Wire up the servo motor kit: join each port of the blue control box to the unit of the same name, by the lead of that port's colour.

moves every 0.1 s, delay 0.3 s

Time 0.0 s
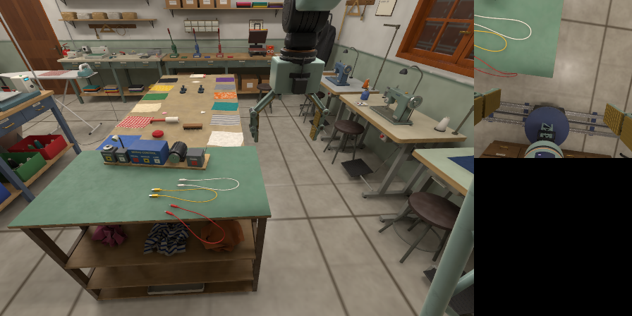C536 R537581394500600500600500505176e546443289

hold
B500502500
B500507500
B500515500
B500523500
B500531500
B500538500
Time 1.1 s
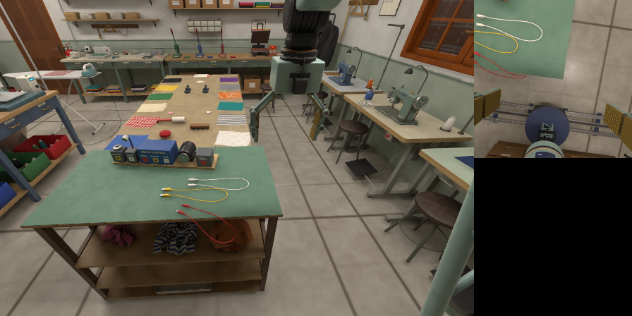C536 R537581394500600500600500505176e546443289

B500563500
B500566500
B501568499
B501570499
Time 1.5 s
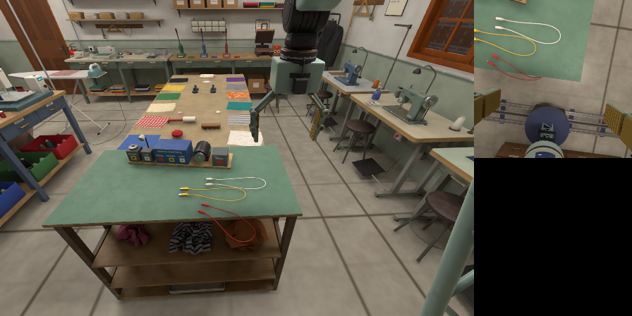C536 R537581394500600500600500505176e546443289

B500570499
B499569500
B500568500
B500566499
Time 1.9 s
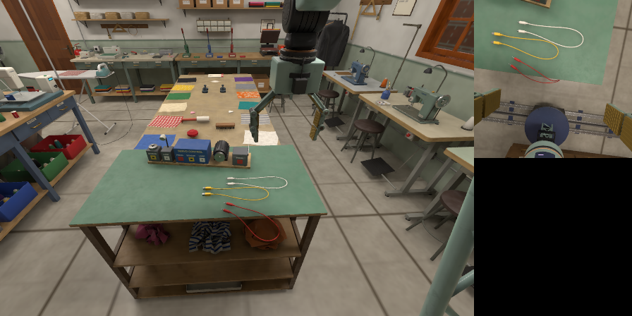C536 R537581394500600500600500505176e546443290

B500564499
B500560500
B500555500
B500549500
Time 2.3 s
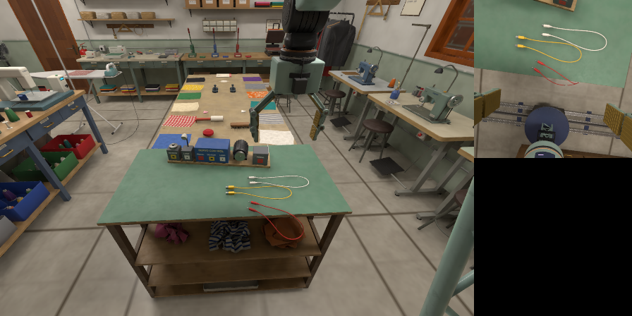C536 R537581394500600500600500505176e546443290

B500543499
B500537499
B500530500
B499522500
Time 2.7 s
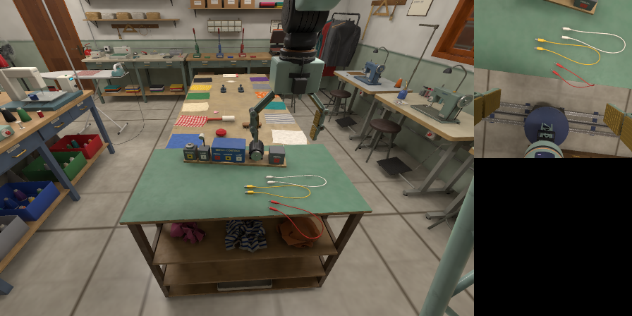C536 R537581394501600500600499505176e546443289

B499515500
B500508500
hold
hold
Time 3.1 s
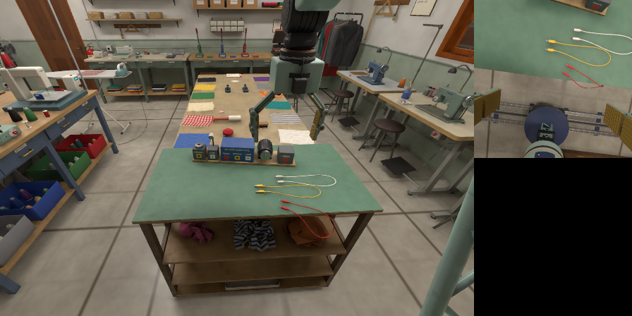C536 R537581394501600500600499505176e546443290

hold
hold
hold
R500507504500498501460
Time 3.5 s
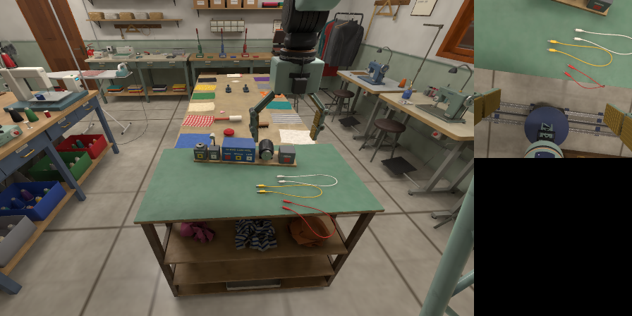C536 R537581394500600500600500505176e546443289

R499515509500495501460
R498529517499490503460
R496539523499484504460
R497546528499479506460
R496547528499476507460
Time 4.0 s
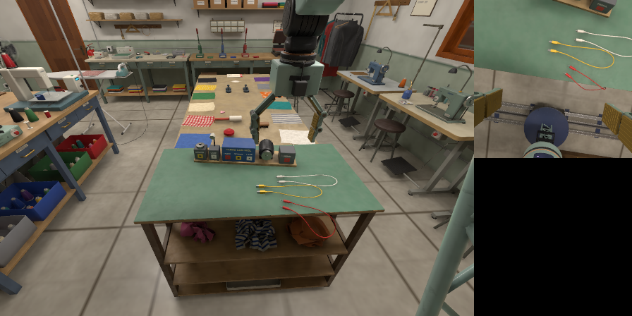C536 R537585397499600500599501510159e546445296

R497546527499474508460
R496546527498473508460
R497545526497472507460
R497544526497471507460
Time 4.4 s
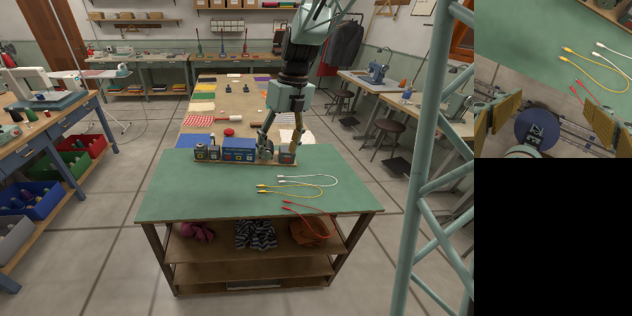C536 R535604408491599494591511541101e547454319

R497544527496471506460
R497544526495471505473
R496545526495472504500
R496546526495473504500
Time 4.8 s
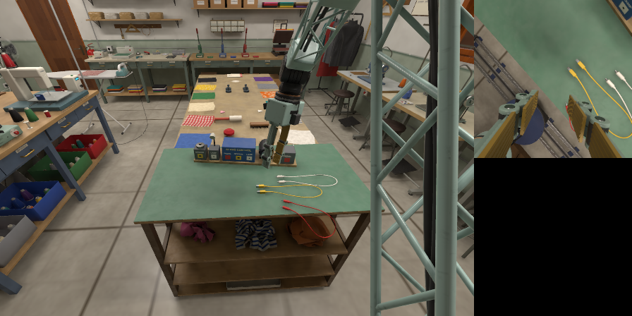C536 R534623419486597482565523573043e548470344

R497546526495474503500
R497546526495475502500
R496545526495478501500
R496544525496481500500
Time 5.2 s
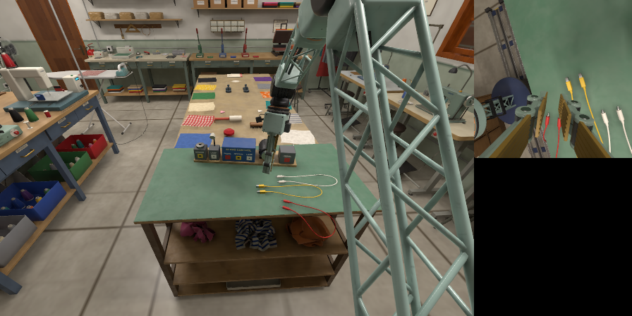C536 R533642430490594467528534590024e545492368

R498536520498487499500
R499523513500492499500
R499510506
R499503502
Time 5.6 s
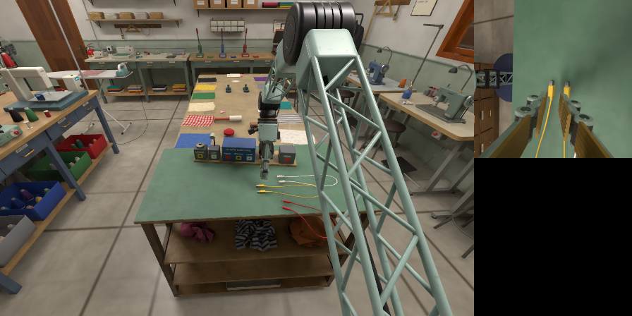C536 R532660440499590457499543590024e539514384

hold
hold
hold
hold
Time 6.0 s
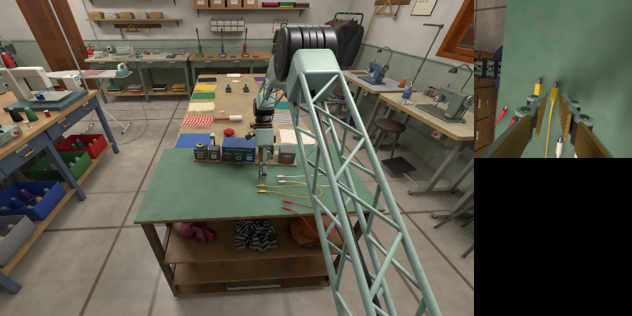C536 R531664443502590457495543590024e538517386

R500505500500500500492
R501511500
R501514498
R500512496
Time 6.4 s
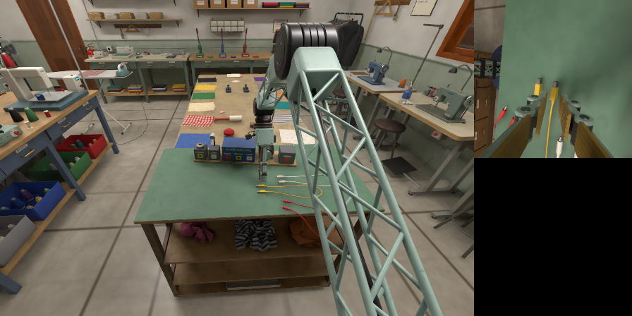C536 R531664443502591458495542590024e538516385

R500509496
R500508496501500500500
R500504495503500500500
R500502493505500500500
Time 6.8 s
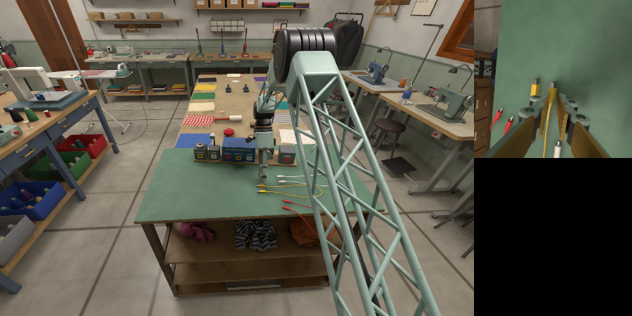C536 R532670442502590457495543590016e538519387

R500503492506500500500
R501503493507500500500
R501504494510500501500
R500504495514500501500
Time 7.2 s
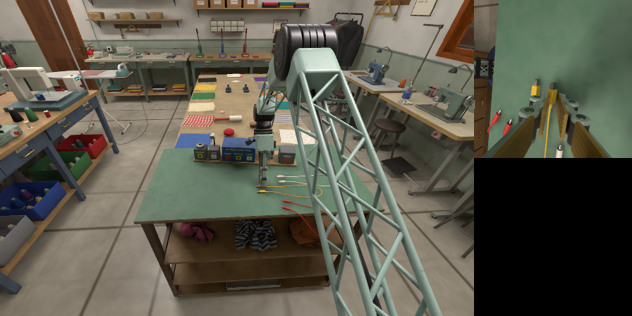C536 R532670440502592461495539592016e538514384

R500504495516500501500
R500502495517500501500
R501503496517500501500
R501503496516500500500
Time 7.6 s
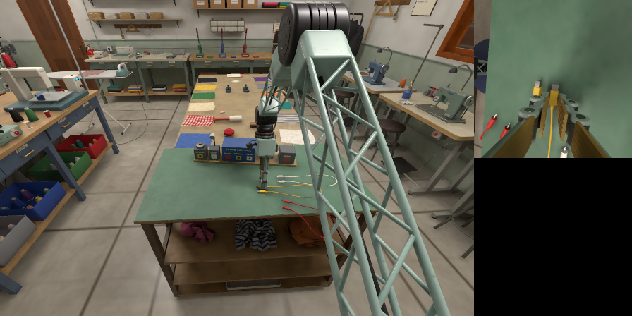C536 R532672437501597476495524597016e538502376

R500502497510500500500
hold
hold
R500501500499500500484
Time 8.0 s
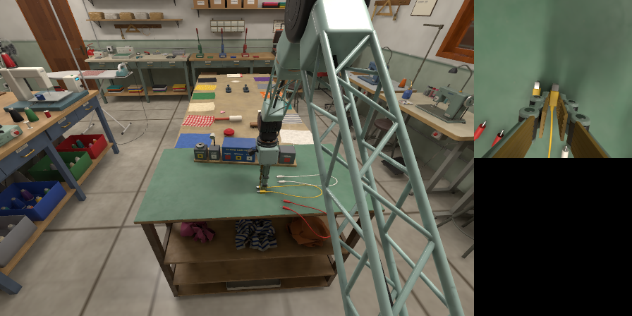C536 R532672436500600500495500600015e538492367

hold
hold
hold
hold
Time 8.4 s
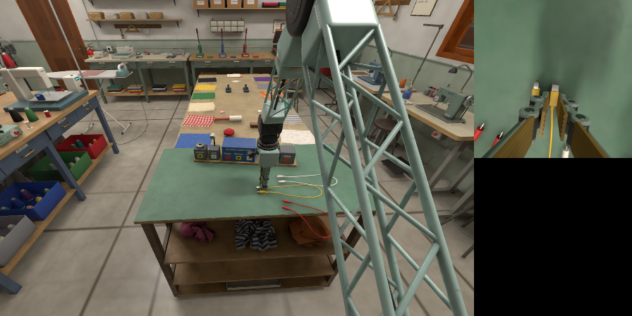C536 R532673435500600500495500600015e538492367

hold
R497495503
R494488507500502500500
R487481513500511500500
R482480518500521500500
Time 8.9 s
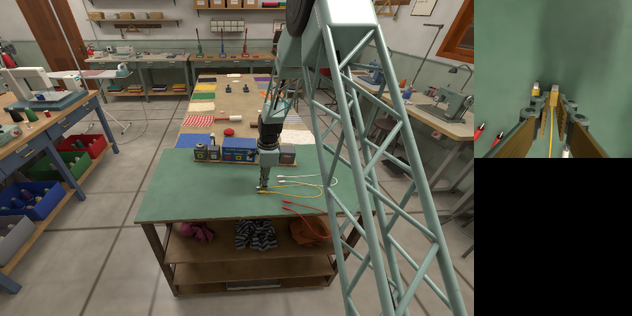C536 R532673435500600500495500600014e538491367

R478484522499528500500
R477490523500531500500
R478496523500533500500
R479499522501534501500
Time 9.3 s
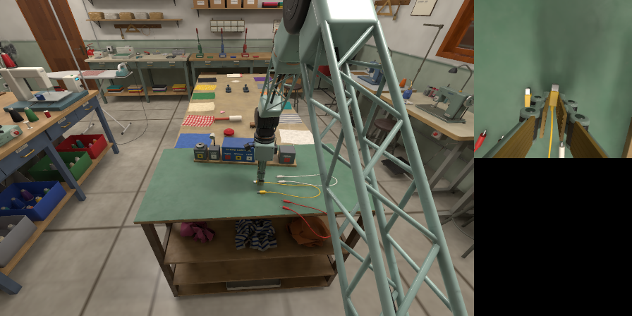C536 R526665442500600500516500599014e534491366

R480499522501534501500
R480499521501534501500
R479499520501534500500
R479499520501534500500
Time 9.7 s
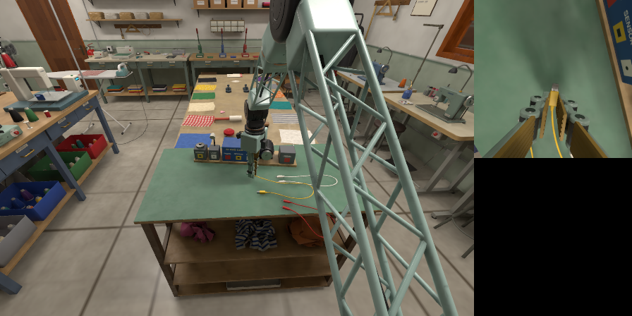C536 R517663451501600499561500580014e529496370

R479499521501534500500
R480499524501533500500
R481500527501531501500
R484502528501528501500
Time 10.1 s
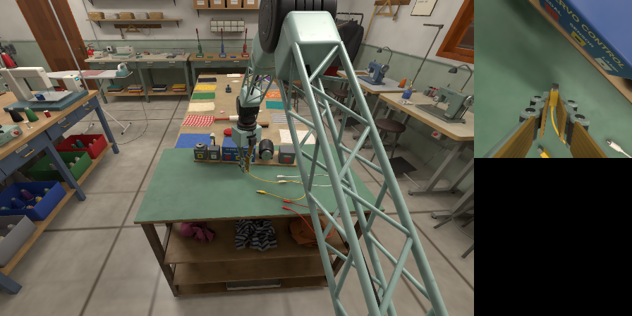C536 R508662460501600499592500540014e524502373

R491502525502519501500
R497502518502511500500
R500501509
hold
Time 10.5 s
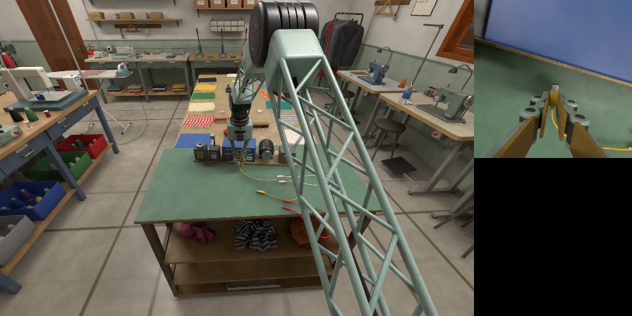C536 R501662471500600498600500498014e521510379

hold
R500500500
hold
R500500503
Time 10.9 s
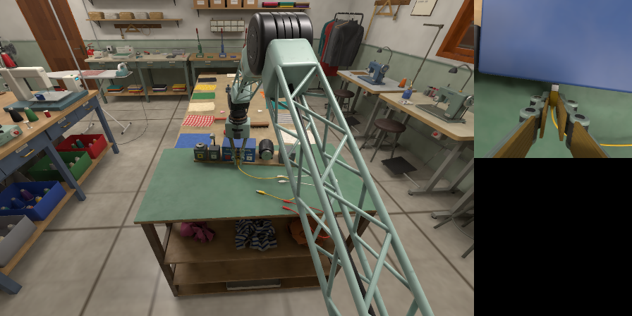C536 R501663474500600500600500492014e521511379

R500499506
R500500508
R500501508
R500500509
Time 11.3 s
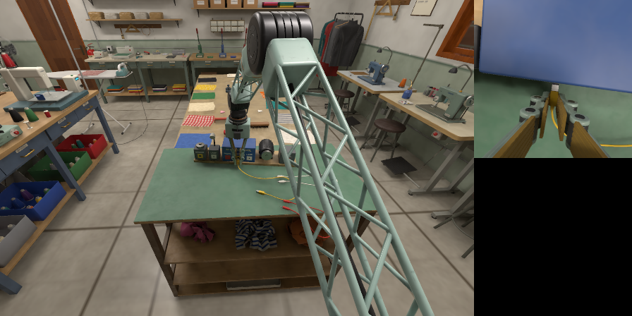C536 R501663475500600500600500492014e521512380

R501499510
R501500510
R500500509
R500500509
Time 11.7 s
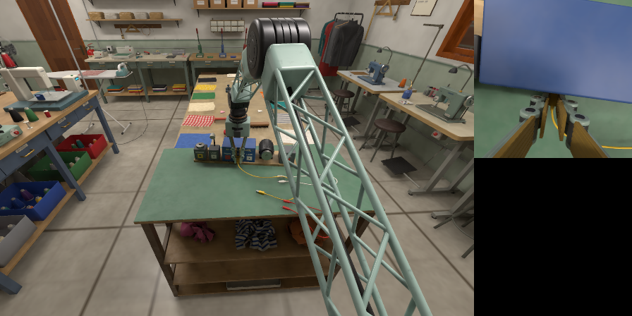C536 R501663478501600499600499492014e521515382

R500500508
R500500504
R500500501
R500500500
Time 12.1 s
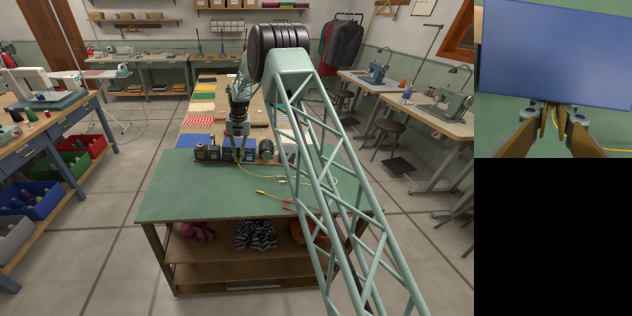C536 R501663481500600499600500492014e521517383

R500500499
R500500499
hold
hold
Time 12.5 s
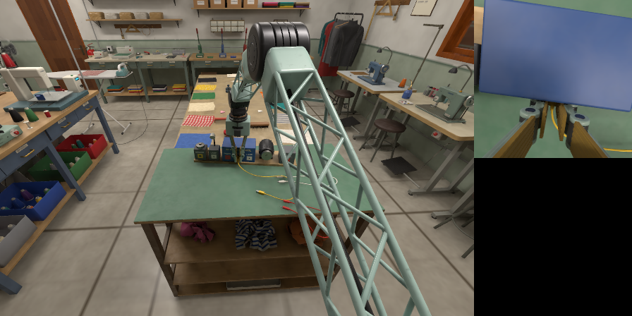C536 R501663481500600500600500492014e521516382

R500500499500500500510
hold
hold
hold
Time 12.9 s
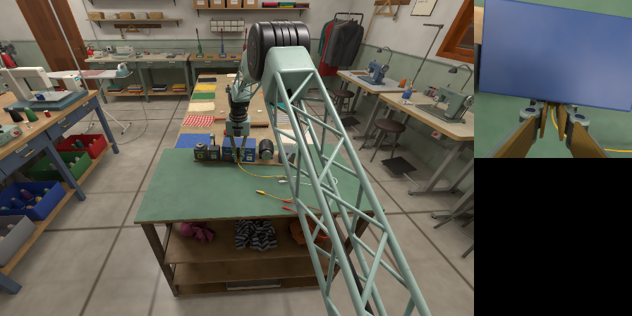C536 R501663480500600500600500492014e521515382

hold
hold
R500494495
R501487488
R507481476500496502500
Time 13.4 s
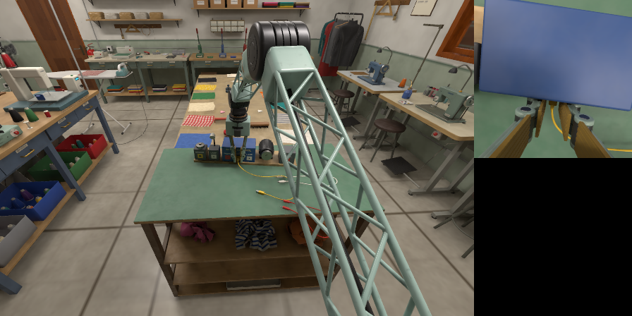C536 R501663480500600500600500492024e521515382

R514481466500490504500
R521488462499483506500
R524495464498477508500
R525501469496474509500
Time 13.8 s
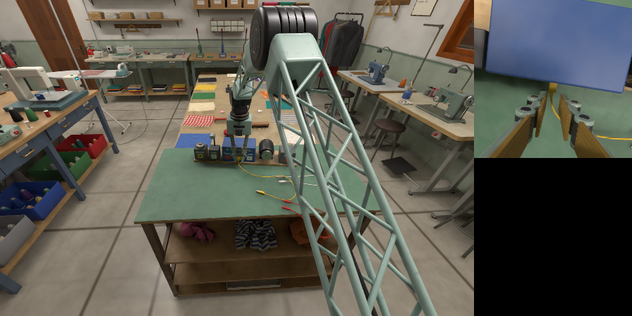C536 R504657471498600501600502499024e524504375

R523500471495473510500
R521500472495472510500
R523501469493469510500
R524502468492467509500
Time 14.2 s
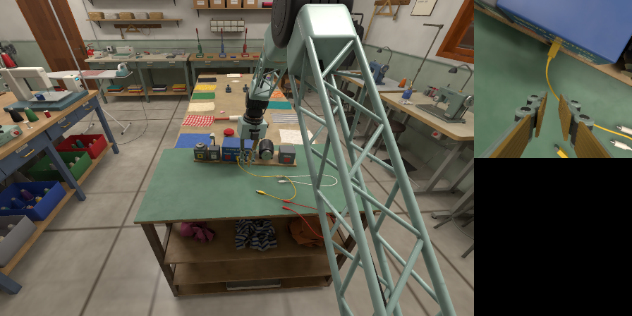C536 R513655457487599496593514534024e535496370

R525506467490467508500
R525510467489468507500
R525516468489471506500
R522519471491476505500
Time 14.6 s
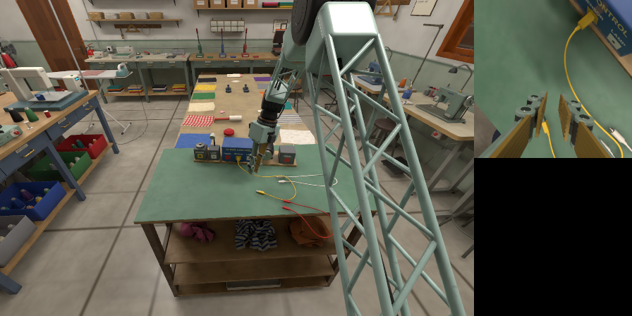C536 R523656444480596480566528569024e544497372

R517517479493483502500
R510511487495490500500
R504506495
hold
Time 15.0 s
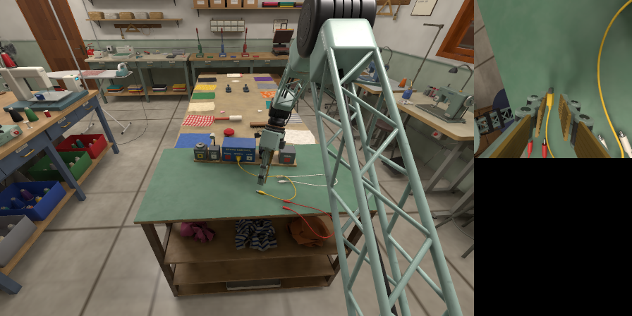C536 R531663432482591464537540584024e548504378

R500500500
R499501500500500500500
hold
hold
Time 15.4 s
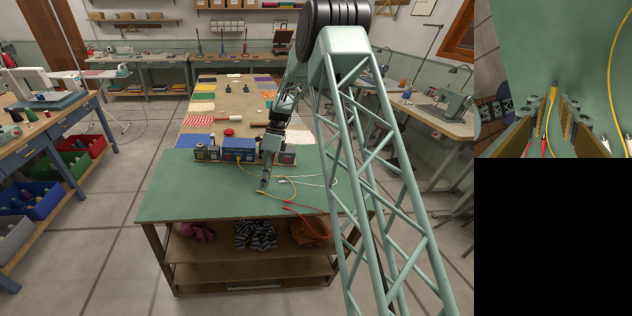C536 R533664431484591461534542584024e548506379

R500503499500500500492
R500506499
R499509498
R499511497
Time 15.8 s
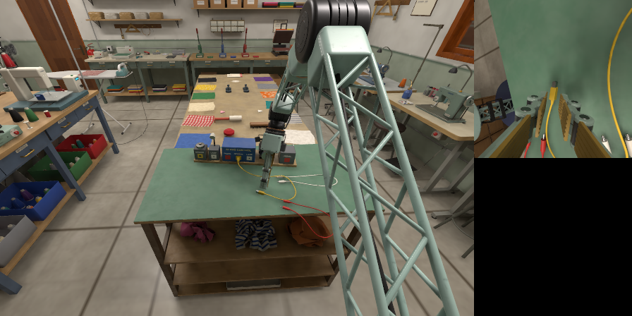C536 R532665431484591461534542584024e548506379

R499510497
R499508498
R499506498
R499505498
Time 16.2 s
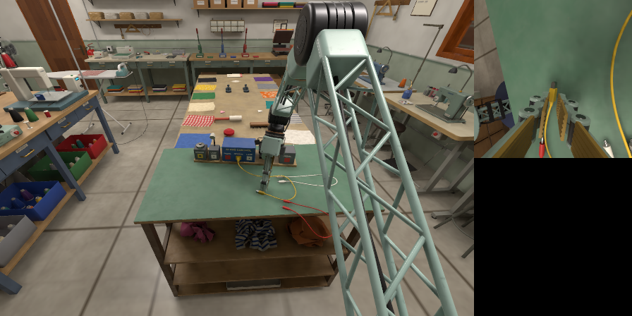C536 R532669430484591461534542584016e547508380

R498503496502500499500
R497501494504500498500
R497502492506500498500
R498502494507500497500
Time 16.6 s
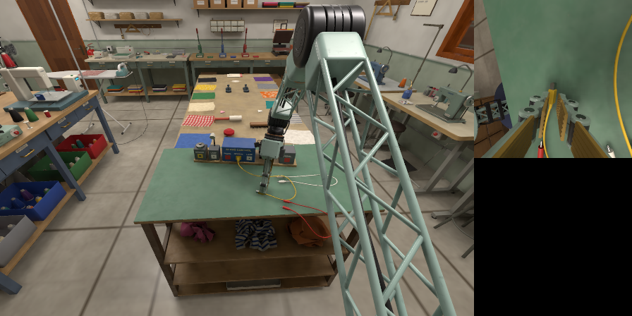C536 R531671429484591461534542584016e547508380

R498503495509500496500
R498504495512500494500
R498504495514500494500
R498502495515500493500
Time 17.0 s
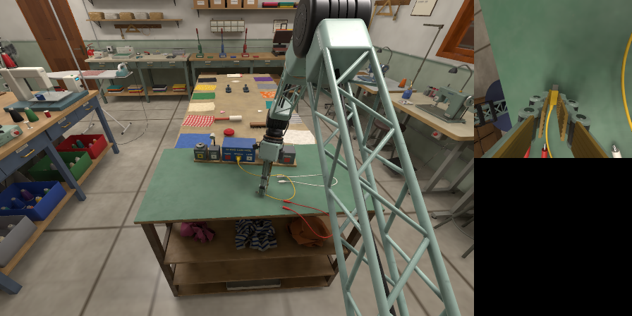C536 R530671426488595471536532588016e544500375

R499503496516500493500
R498502497515500493500
R499501498509500496500
R499501499
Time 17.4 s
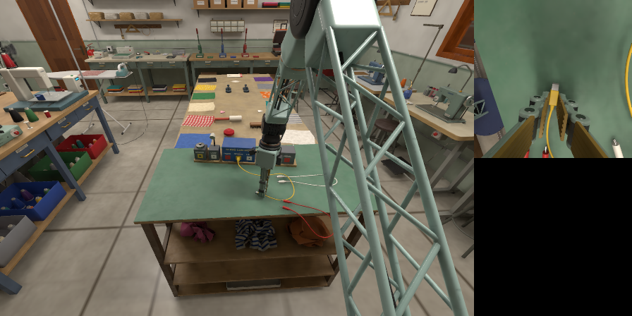C536 R530672424496600492538509592016e539490366

hold
R500500500500500500484
hold
hold
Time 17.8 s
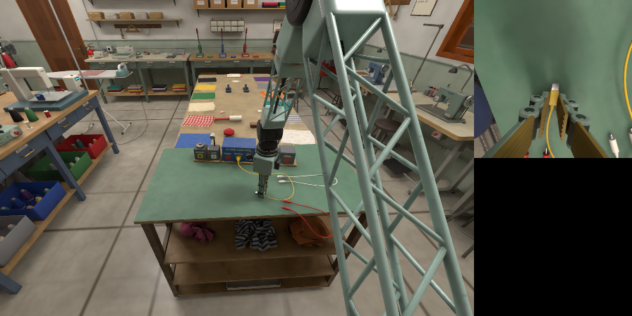C536 R529673423500600500538500592016e537487363

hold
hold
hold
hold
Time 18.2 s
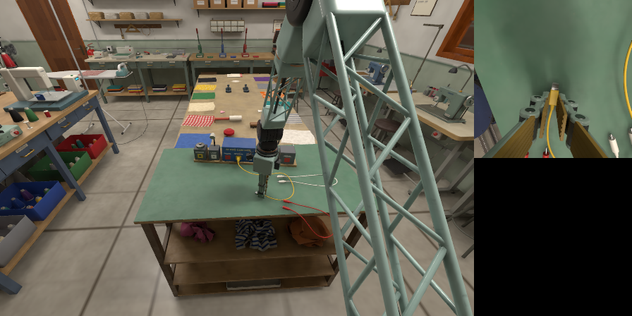C536 R529673424500600500538500592013e537487363

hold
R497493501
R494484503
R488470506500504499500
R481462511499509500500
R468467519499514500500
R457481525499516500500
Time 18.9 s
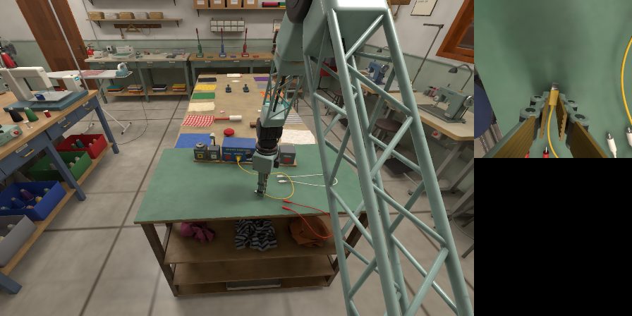C536 R528668424500600501539500592014e535483359

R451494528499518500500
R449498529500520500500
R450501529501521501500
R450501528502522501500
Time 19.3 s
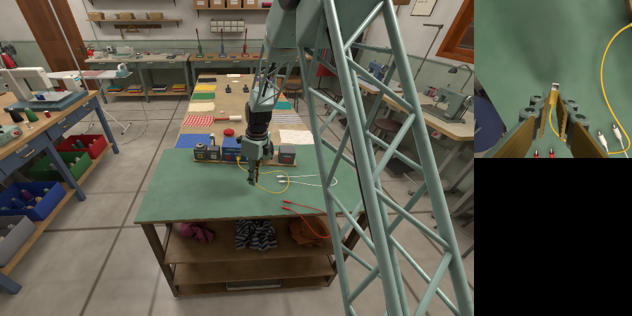C536 R514657432501600499557500582014e526484358

R451501528502523502500
R451501528502523502500
R451502529502522502500
R450501528502522501500
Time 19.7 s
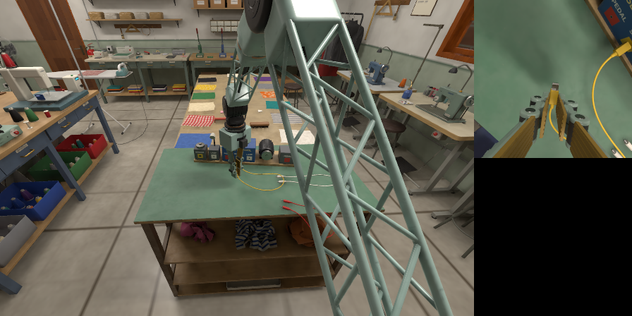C536 R493656444502600499580500560014e514492363

R450501528502522501500
R450501529501521501500
R450501529501520502500
R451503530502518502500
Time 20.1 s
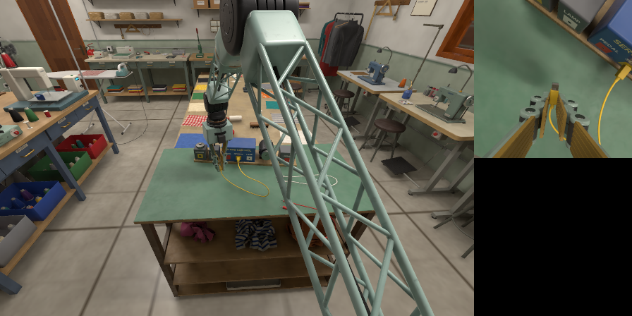C536 R470656458502600499596499527014e503503369

R456509532502516501500
R465514533502513501500
R480517528502509502500
R493514519
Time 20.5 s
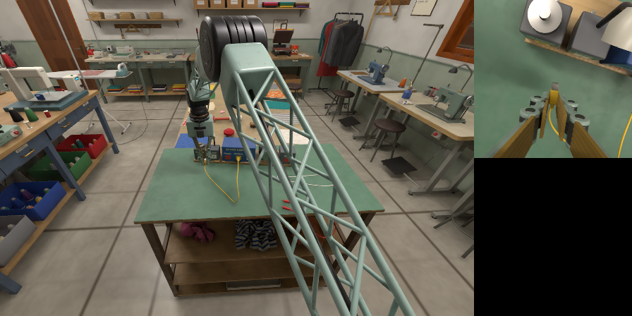C536 R452656469501600498600499503014e492520375

R500508510503502502500
hold
hold
hold
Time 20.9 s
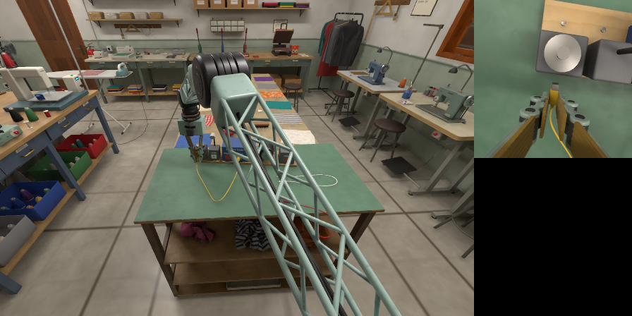C536 R445662478501600499600499492014e489531380

hold
hold
R499502501504500500500
R499503502508500499500
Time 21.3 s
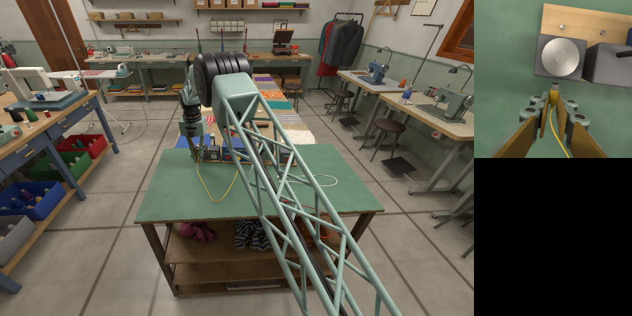C536 R445662479500600500600500491014e489530380

R500502502508500499500
R500500503
R501500505
R501500507
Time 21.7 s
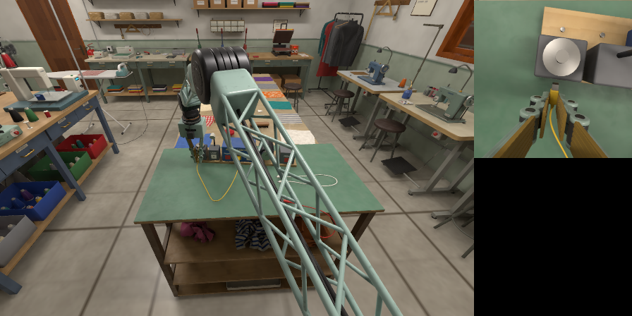C536 R445663479501600508600500491014e489526377

R501501509
R501500510
R500500510501499501500
R500499511
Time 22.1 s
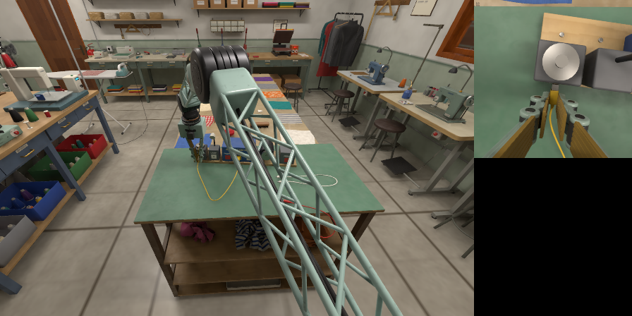C536 R445663482501600508600499491014e489528378

R500498511
R500498512
R500499510
R499499507
